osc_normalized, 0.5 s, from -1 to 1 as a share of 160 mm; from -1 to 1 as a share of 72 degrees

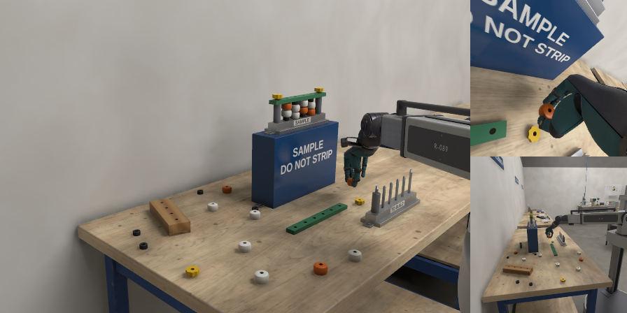R 433 -577 69, 1 -1 -100, 53 -85 1, 26, tips 15 25 122, 22 64 123, 4 68 122, -12 60 120, -28 62 108. Base. Camera 209 807 526, 39 -88 -27, -91 -41 0

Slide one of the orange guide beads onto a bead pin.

[-0.384, -0.082, 0.252, 0.001, 0.001, 0.290, 0.78, -0.004, 0.014, -0.006, -0.003, -0.013, 0.000, 0.000, -0.008, 0.001, 0.000, 0.000, 0.000, 0.000, 0.000, 0.000, 0.000, 0.000, 0.000]
